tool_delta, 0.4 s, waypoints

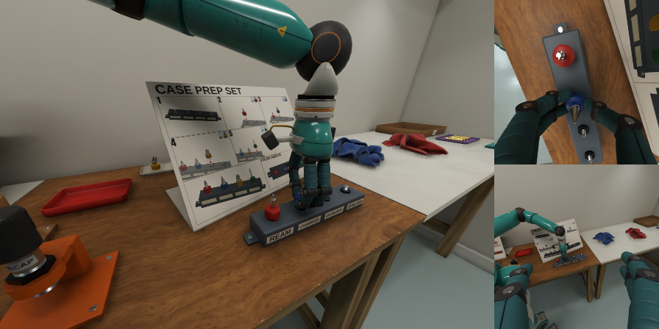R 298 -192 -126, -19 35 92, 98 4 19, 126, tips 0 -75 146, 12 74 147, -12 74 147. L 104 179 272, 0 100 0, -19 0 98, 16, tips 0 17 144, 12 -15 146, -12 -17 146. Head 41 22. Camera 238, 0 38 92, 100 0 0

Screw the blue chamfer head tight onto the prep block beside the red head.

R500500499500500500500 L499499499500500603485t500487495i500508497m500511497
